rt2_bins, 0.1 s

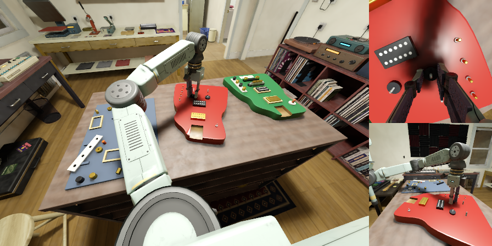R 784 -204 65, 0 0 -100, 70 71 0, 27. Base. Head -14 48. Camera 233 -19 466, 65 -16 -74, -24 -97 0

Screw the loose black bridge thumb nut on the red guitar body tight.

0 128 128 128 128 128 128 177 128 128 128 128 128
